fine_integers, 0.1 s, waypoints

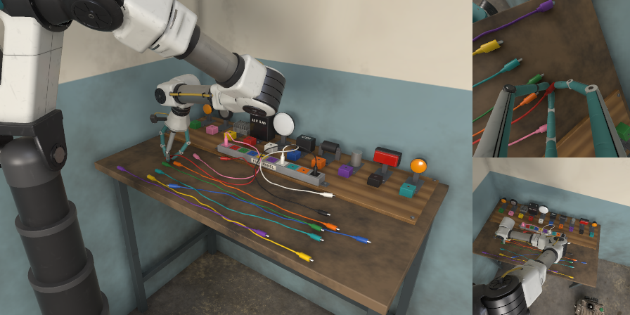R 529 -108 16, 18 32 -93, 98 -3 18, 11, tips 0 -11 199, 12 7 199, -9 5 199. Base. Camera -589 -516 608, 88 13 -46, 14 -99 -1
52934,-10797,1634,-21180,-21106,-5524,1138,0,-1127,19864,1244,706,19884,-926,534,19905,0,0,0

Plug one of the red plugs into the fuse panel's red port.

52772,-11201,4619,-21196,-21118,-5452,0,0,-434,19624,54,52,19464,308,-145,19415,-4,8,1
